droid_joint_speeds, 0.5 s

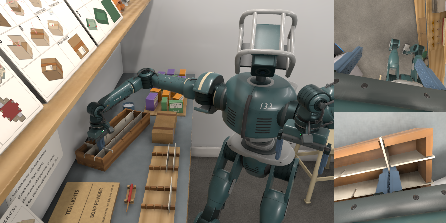R joints 83 92 -94 83 -89 79 -108, 348 -605 62, 1 0 -100, 99 17 1, 2. L joints -14 134 41 114 137 -89 45, 340 241 342, 0 0 -100, 0 -100 0, 110. Torso joints 333. Base. Camera 1158 356 943, -71 -50 -49, -57 82 -3

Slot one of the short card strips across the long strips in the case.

[-0.02, -0.01, 0.00, -0.02, 0.01, -0.02, -0.01, 1.00, 0.00, 0.00, 0.00, 0.00, 0.00, 0.00, 0.00, 0.00, -0.001, 0.000, 0.000, 0.000]
